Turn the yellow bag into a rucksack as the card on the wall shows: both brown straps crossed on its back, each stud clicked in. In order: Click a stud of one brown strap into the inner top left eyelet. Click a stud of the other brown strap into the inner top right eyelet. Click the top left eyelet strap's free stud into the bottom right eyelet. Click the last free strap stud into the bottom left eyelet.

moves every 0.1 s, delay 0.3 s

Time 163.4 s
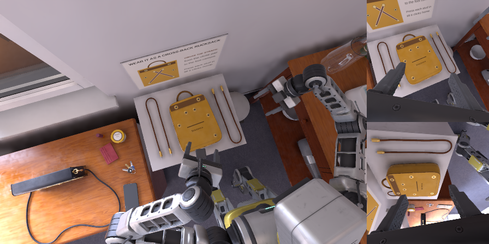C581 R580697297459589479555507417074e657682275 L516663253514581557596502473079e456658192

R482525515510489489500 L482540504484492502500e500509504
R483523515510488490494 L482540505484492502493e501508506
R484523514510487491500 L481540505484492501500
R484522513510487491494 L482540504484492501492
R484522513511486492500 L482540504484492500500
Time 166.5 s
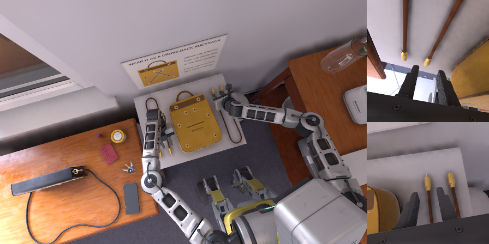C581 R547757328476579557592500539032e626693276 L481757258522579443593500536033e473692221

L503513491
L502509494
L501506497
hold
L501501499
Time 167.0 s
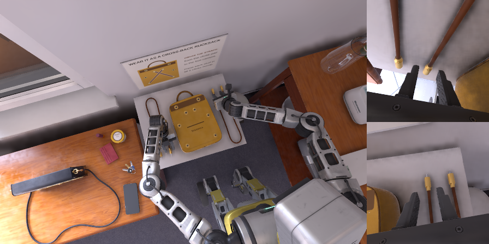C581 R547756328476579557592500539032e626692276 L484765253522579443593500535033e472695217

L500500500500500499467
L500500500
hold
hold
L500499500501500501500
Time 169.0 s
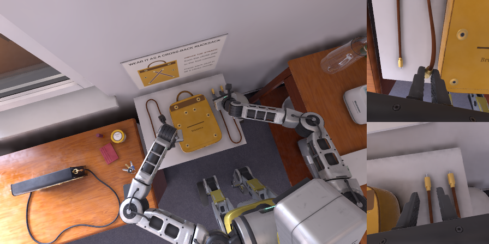C581 R547756328476579557592500539032e626692276 L488738265501600497599500515013e458680201

L511498524518506501500
L512502525519506500500
L513504525519506500500
L513505525518506500500
L513505526518506499500
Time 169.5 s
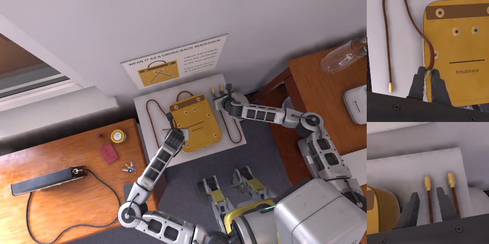C581 R547756328476579557592500539032e626692276 L494732277499596529600500503013e458680198

L512507525518506498500
L511509524518506498500
L510511522517506498500
L509511520516505498500
L507509515513504498500
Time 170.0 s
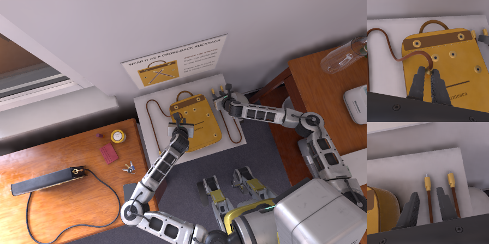C581 R547756328476579557592500539032e626692276 L501735291505580560600499492013e458685198

L505507510509503499500e503508501
L503504505
hold
hold
hold
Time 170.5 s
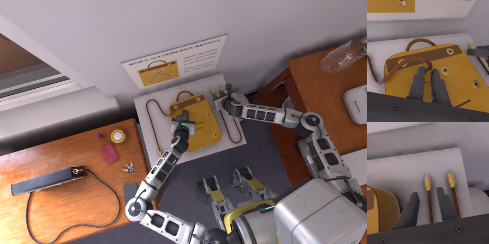C581 R547756328476579557592500539032e626693276 L505740300514562577599500483013e460693197

L499501500
L500503501
L500504500
L500505500
L499506500
L500506500
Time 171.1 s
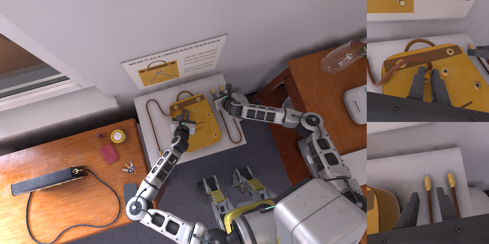C581 R547756328476579557592500539032e626693276 L505741301514562578598500483013e461693198

L499507500
L499508500
L499510499
L499512499
L499513498
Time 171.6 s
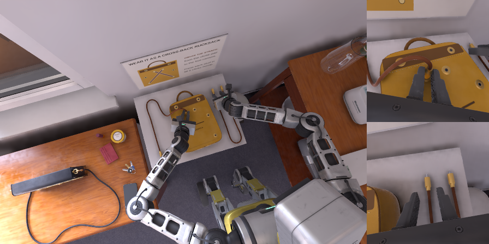C581 R547756328476579557592500539032e626693276 L505743301514561578598500483013e461694197

L499515498
L499517497
L499518497
L499518497
L499517497
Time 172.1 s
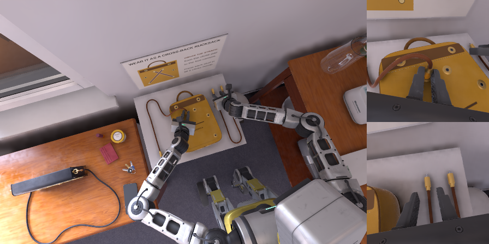C581 R547756328476579557592500539032e626693276 L505744301514559579598500482013e462696197

L499519497
L499501501500500500500
hold
hold
hold
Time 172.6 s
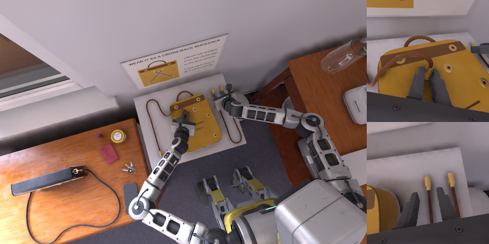C581 R547756328476579557592500539032e626693276 L505746301514558580598500482013e462697196

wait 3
L500498501
L500497501
L500496501
hold
hold
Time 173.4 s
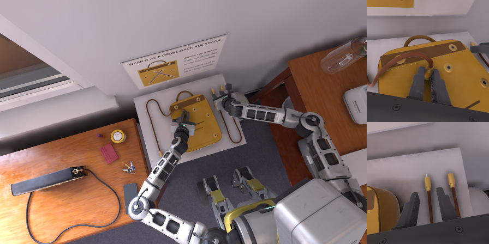C581 R547756328476579557592500539032e626693276 L505746301514559579598500482013e462697196

hold
L500500500500500500500
hold
hold
hold
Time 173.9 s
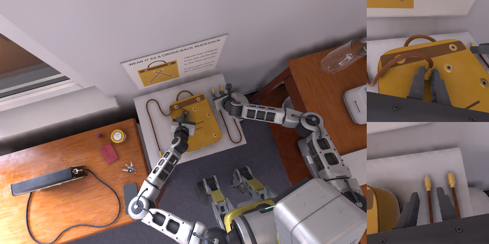C581 R547756328476579557592500539032e626693276 L505746301514559579598500482013e462697197

R499504503 L500498499501500500519
R497509507
R495514511 L500502498
R495516513 L500503499499500500500
R495515512
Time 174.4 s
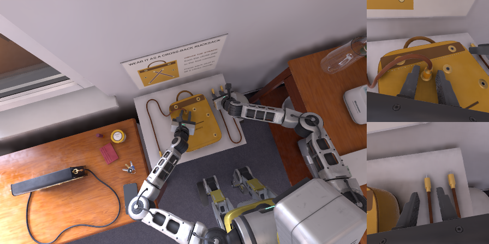C581 R547758329476579557592500539032e626693276 L505745301514559580598500482032e462697197

R496513509 L500500500
R497509506 L500497498
R499506504500500500468 L499493496
L498488491
L497484487498499500500
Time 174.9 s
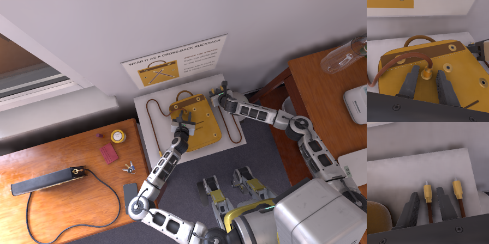C581 R544765335476579557592500539032e618696273 L505745301514559579598500482032e462697197

L495480483494498500500
L492479481491497501500
L488482480487496502500
R500499500500501500500 L485486480484496502500
R501496498498503499500 L482491481483496502500
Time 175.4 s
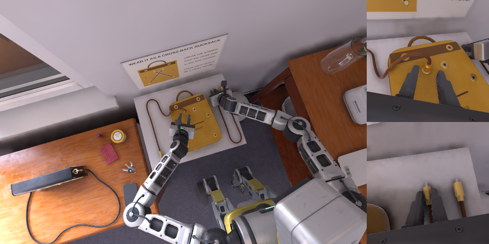C581 R544766336476579557592500539013e616697272 L503737294512564576599499484032e459692193

R502492495496505499500 L481495481482495502500
R504487493493509498500 L481496482482495502500
R507483492491512497500 L481496482482495501500
R507480489489513497500 L480498482482495501500
R507479487489514498500 L481500483482495501500
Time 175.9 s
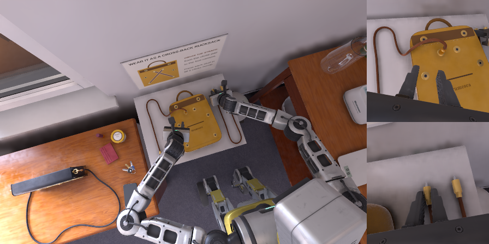C581 R545764334480581555594501534013e616696273 L494731283504584555600500493032e456683191

R506479488488515498500 L482502483482495500500e501493508
R506480488488515498500 L482505483482494499500e502494510
R504481487488514499500 L482509483482494499500
R503483487488514500500 L482512484482495499500
R500485487488515501500 L483513484482495499500
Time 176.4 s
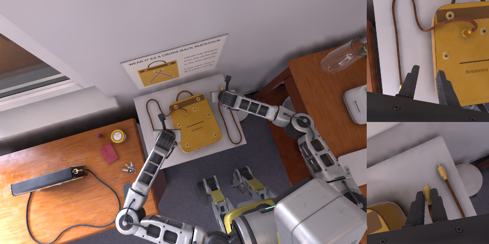C581 R548753328496592540600501508013e614689274 L484731274500597524600499503032e456679194

R498486487488515502500 L483512484482495499500
R499486486488515502500 L482512484482495498500
R499487486488515502500 L483513484483495498500
R498487487489515503500 L486515485483495498500
R498486486489514504500 L488517487483495497500
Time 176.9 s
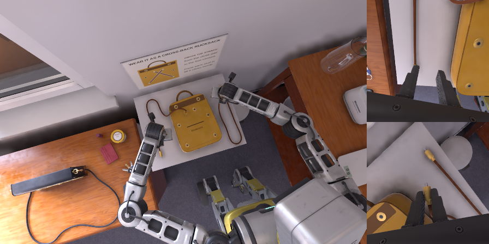C581 R549744321503598518598501480013e610684274 L475737265502600491599499513032e458679199

R498486486489514505500 L493520489482495497500
R498487487489515505500 L497522490483495497500
R498488487490515506500 L499523493484496496500
R497489487490515506500 L500522494486496496500
R494491489490515507500 L502517496489497498500
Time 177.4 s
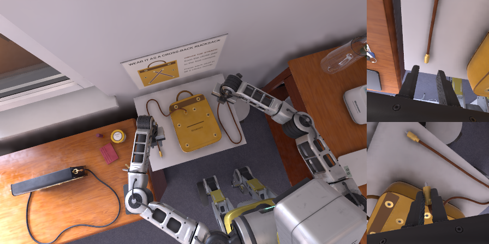C581 R548737313497600497589501454013e609682274 L469747258510591459597499522032e462683208

R491494492490515508500 L501512496492498499500
R487498494491514508500 L500506498496499499500
R483501496492514508500 L500502500
R481502497493515509500
R481503498493515510500
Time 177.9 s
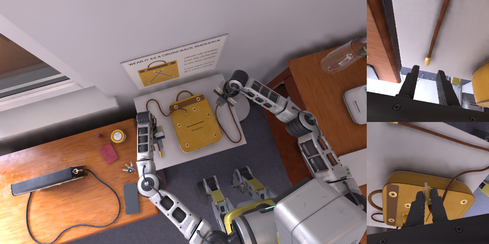C581 R545732308481596481572500431013e613683275 L469756255518579442596499528032e471690219

R482503498493515511500
R481503499494515511500
R481504498495515510500
R481504498495514511500
R482504499496514511500e508521494
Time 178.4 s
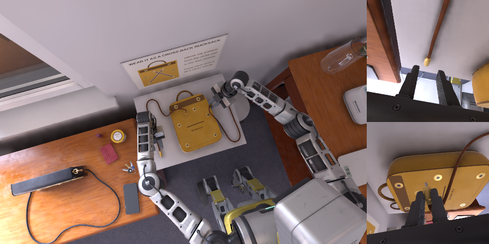C581 R535733306459588477550500413013e613688274 L469756255518579442596499528032e472690220

R483505499497515511500
R483507498497515512500
R483509499498515512500
R484509499498514511500
R486508499499512510500
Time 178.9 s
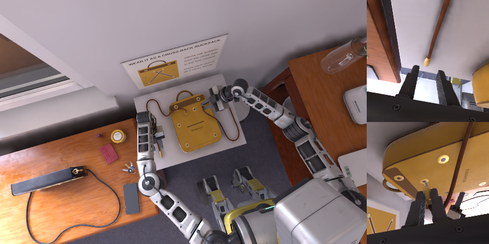C581 R525736305437576485524501403013e617698272 L469756255518579442596499528032e471690219

R490507500499510508500
R493505500499507506500
R496502500500504503500
hold
R500500500
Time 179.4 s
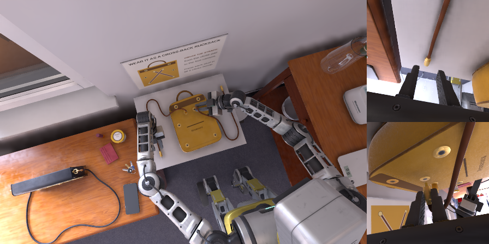C581 R518740305422563499502500400013e621708267 L469756255518579442596499528032e471690219

hold
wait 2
R499502500
R498504500
R498505500
R499506500
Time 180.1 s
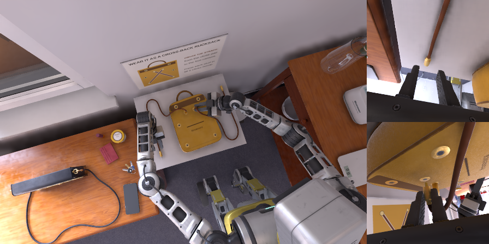C581 R517741305421562500500500400013e621710267 L469756255518579442596499528032e471690219

R500506500
R500506500
R500508500
R501509500
R501511500
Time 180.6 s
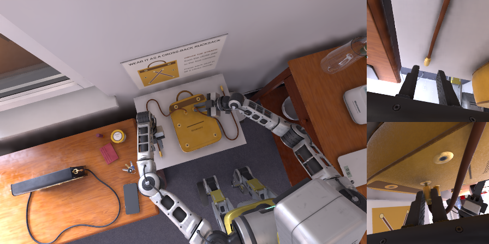C581 R516743305421561500500500400013e620710266 L469756255518579442596499528032e471690219

R501513500
R501514500
R502516500
R502516500
R503516500
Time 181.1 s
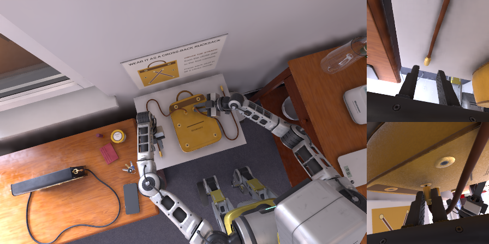C581 R516744305420560501500501400013e620711265 L469756255518579442596499528032e471690219

R502518500
R500501501500500499500
R500500500500500498500
hold
R500500500500500499500
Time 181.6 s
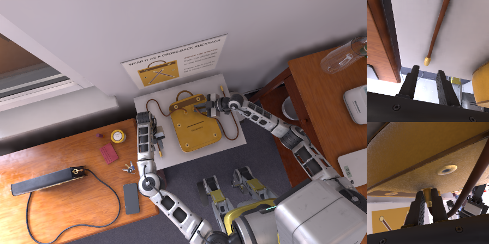C581 R516746305419559501500501400013e620712265 L469756255518579442596499528032e471690220

hold
hold
R501498500500500498500
R501497500
hold
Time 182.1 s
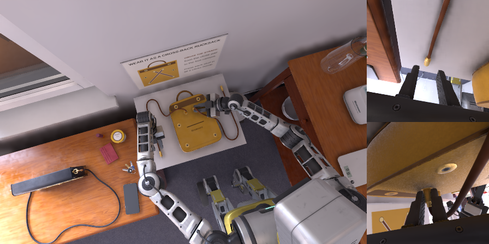C581 R516746305420561500500500400013e620711265 L469756255518579442596499528032e471690219

hold
R500500500500500500500
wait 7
R500500500500500500519 L501505497
L502510493
L503514488
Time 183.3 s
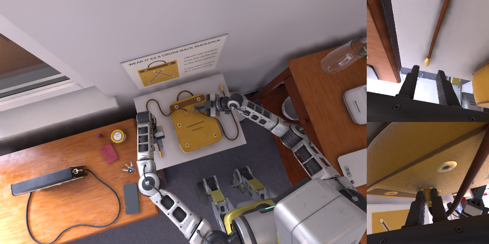C581 R516746305422562500500500400013e620710266 L469756255518579442596499528032e471690219

L503517486499499500500
L503516488
R500500500 L503514491
R502497500 L502509494
R505492500500500501500 L501506496500500501468
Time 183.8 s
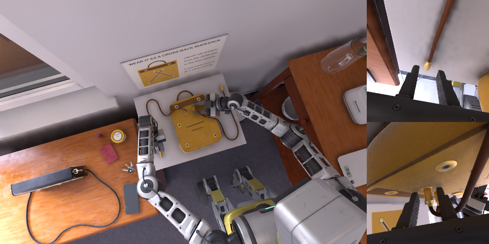C581 R516745305422562500500500400031e620710266 L470762251518579441596499529032e470693216

R510487500500499500500
R513483499500497498500
R516479500500494496500
R519477500501492494500
R520479499502489491500
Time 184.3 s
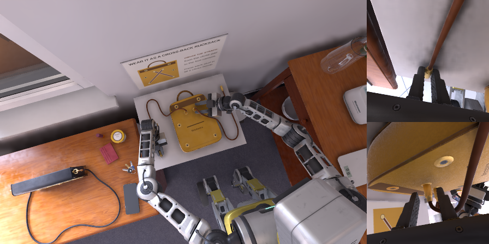C581 R518742305422562500500500400031e623710267 L471766248518579441596500529013e469695214

R520484498502486489500 L500499500
R519489498502485488500 L500493501503502500500
R518492498502485488500 L499485503506504501500
R518492498503485488500 L499476504509506502500
R519493498504485488500 L501470505511507502500
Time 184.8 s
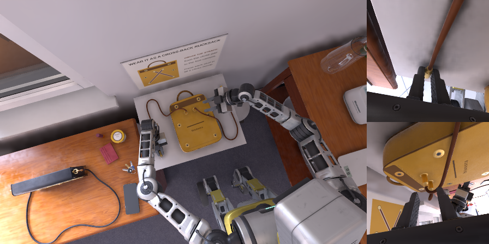C581 R528732305432572489518502402032e626701272 L471766248518579441596500529013e469694214

R519493498505486489500 L505468507513508502500
R519494498506486489500 L510469507514509502500
R518495499506485489500 L516473507515509502500
R517496501506485489500 L521477507515509501500
R515499504507486490500 L524480507515509501500
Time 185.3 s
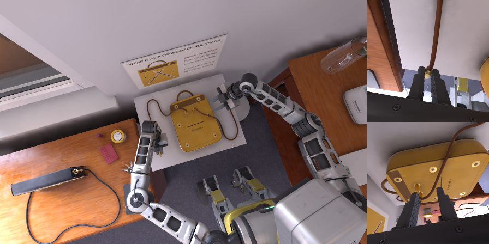C581 R539727304454586479544501410032e624691276 L472753250508589455598500518013e462686205

R513502507508486491500 L525481507515509500500
R511506511508485491500 L525482508515509499500
R509509514509485491500 L526482508515509499500
R508511515510486492500 L526484507515510499500
R508510516510486493500 L527486507515510498500
